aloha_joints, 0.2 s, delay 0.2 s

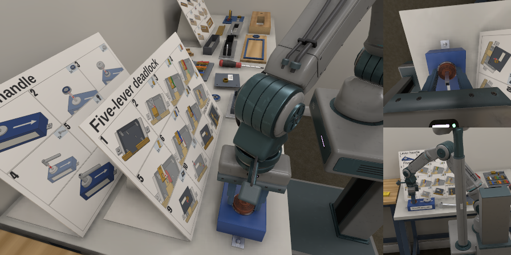R joints -51 36 5 92 -4 51 146, 390 447 60, 1 0 -100, 100 1 1, 41. Torso joints 487. Base. Camera 420 712 452, 21 -74 -64, -97 -26 -2
[-0.882, 0.637, 0.079, 1.603, -0.068, 0.899, 2.550, 0.37, 0.487, 0.000, 0.000, 0.000]

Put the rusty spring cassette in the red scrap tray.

[-0.881, 0.614, 0.079, 1.591, -0.064, 0.933, 2.547, 0.28, 0.487, 0.000, 0.000, 0.000]
